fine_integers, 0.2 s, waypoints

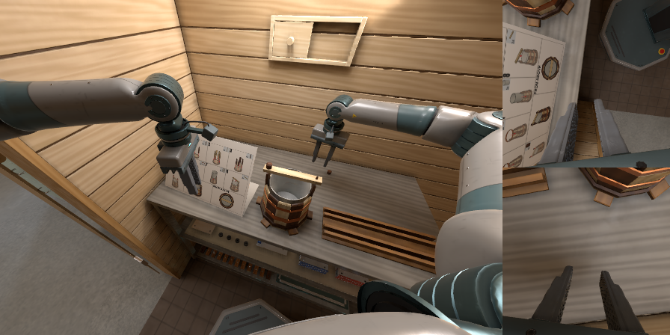R 604 -460 991, 3 -5 -100, 77 64 -1, 42. L 479 65 1121, 0 0 -100, -96 28 0, 26. Base. Camera 135 -22 1508, 69 -17 -71, -24 -97 0
60380,-45993,99071,13179,27943,-470,4168,47902,6529,112107,18788,-25167,-44,2618,0,0,0

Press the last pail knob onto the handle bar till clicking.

61805,-52635,94720,13108,28069,-318,4167,47921,6664,112139,18817,-25199,104,2526,-4,-4,9
